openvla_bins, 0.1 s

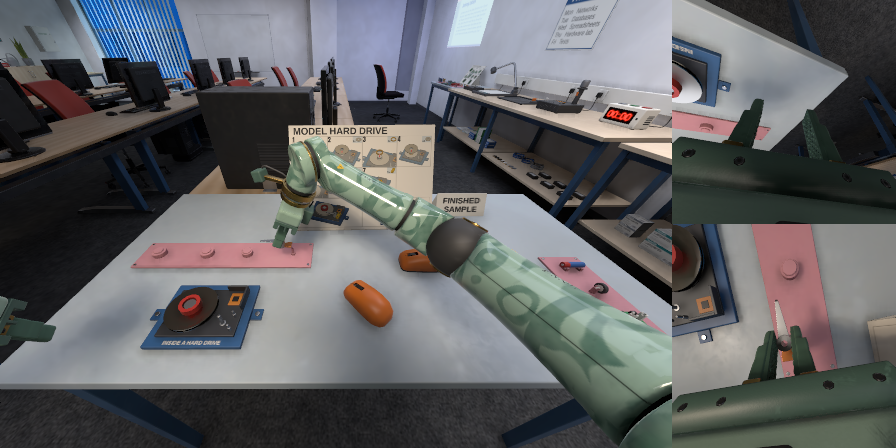R -134 35 529, -42 72 55, 0 -61 79, 17. L -436 153 303, -23 51 83, -96 3 -29, 48. Base. Camera 429, 0 -79 -61

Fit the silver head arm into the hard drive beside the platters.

122 133 117 128 128 128 28 128 128 128 128 128 128 112 128 128 128
